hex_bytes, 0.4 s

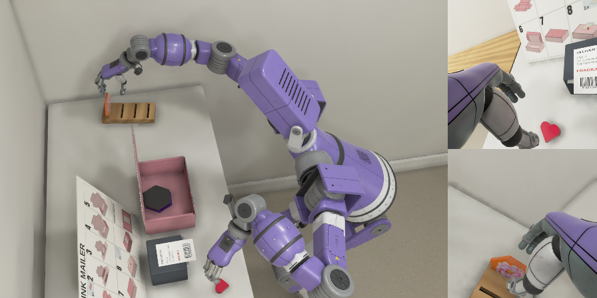R -396 1411 1476, -8 100 -1, -100 -8 -3, 51, tips 15 14 124, 21 79 126, 4 80 125, -12 80 121. L 1 1426 774, 1 100 1, 68 -2 73, 62, tips 15 -9 124, 21 -85 125, 4 -85 125, -13 -86 122. Base. Camera 1559, 1 76 65, 100 -1 0

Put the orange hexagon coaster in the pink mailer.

70695A84D84A8098217968008008008008008008008008008008008008008008008008008005AF800800800800800800800800800800800800800800800
